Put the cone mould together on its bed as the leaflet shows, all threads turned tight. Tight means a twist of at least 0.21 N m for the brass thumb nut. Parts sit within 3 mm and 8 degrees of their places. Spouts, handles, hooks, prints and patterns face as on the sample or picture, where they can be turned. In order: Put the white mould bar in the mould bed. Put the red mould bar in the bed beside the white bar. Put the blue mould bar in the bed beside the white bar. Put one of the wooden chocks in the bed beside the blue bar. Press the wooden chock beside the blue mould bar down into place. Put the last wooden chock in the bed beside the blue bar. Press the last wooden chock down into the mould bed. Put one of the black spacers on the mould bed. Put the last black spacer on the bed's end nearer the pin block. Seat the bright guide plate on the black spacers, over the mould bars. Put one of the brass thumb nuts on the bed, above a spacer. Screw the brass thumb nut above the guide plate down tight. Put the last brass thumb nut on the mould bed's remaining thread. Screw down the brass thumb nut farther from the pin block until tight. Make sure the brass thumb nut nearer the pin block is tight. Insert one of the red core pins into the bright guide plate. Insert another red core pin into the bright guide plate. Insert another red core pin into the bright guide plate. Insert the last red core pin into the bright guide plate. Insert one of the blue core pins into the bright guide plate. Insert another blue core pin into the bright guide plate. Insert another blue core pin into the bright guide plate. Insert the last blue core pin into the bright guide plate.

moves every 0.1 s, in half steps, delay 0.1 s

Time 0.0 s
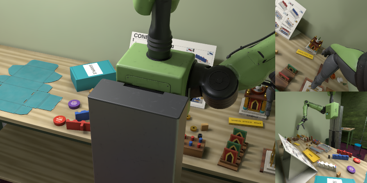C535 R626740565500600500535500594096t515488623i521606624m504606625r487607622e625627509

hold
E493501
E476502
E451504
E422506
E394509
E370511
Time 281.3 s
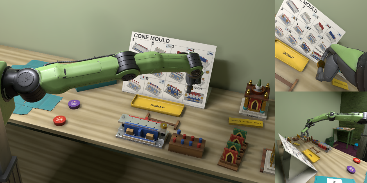C535 R556755614500600500532500595013t517525607i519562610m506545563r490543556e487694560

R498456500e500456500
R498456500e500456500
R498454500e500456500
R498454500e500456500
R498452500e500456500
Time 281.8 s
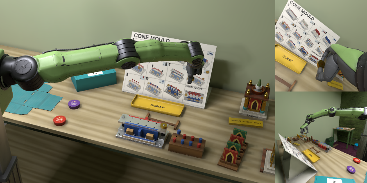C535 R556743614500600500532500595013t517525607i519562610m506545563r490543556e487682560

R498452500e500456500
R498454500e500456500
R498454500e500456500
R500454500e500456500
R500454500e500458502
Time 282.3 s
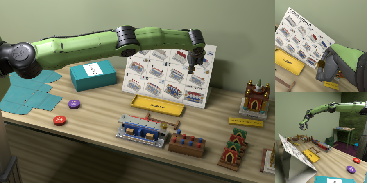C535 R556730614500600500532500595013t517525607i519562610m506545563r490543556e487669560

R498456500e500458500
R498458500e500458500
R498456500e500458500
R498456500e500458500
R498454500e500458500
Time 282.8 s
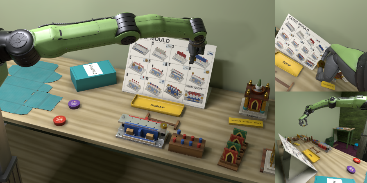C535 R556719614500600500532500595013t517525607i519562610m506545563r490543556e487657560

R498454500e500458500
R498454500e500456500
R498456500e500456500
R498458500e500458500
R498464500e500460498
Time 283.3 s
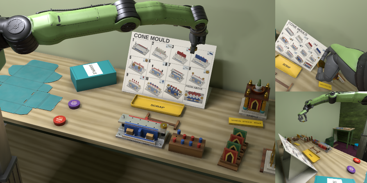C535 R556707614500600500532500595013t517525607i519562610m506545563r490543556e487645560

R500472498e500466498
R500476498e500474498
R500484500e500484500
R500490502t500504497i501486492e500492500
Re500496500
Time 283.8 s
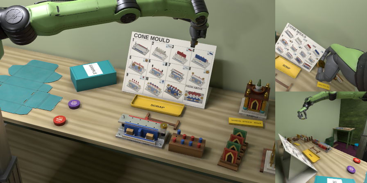C535 R556701614500600500532500595013t517525607i519562610m506545563r490543556e487637559

hold
hold
R494516499500502502500
R488536498502504502500
R480558497502504502500
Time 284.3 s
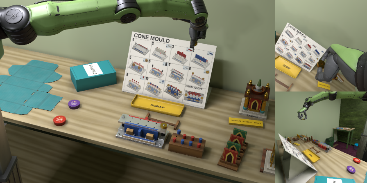C535 R555703614499600500533500594013t518525607i518562609m506545563r490543556e487637559

R472572498504504503500
R464580497504506503500
R459584493504510503500
R455584490504512501500
R451582489504512501500
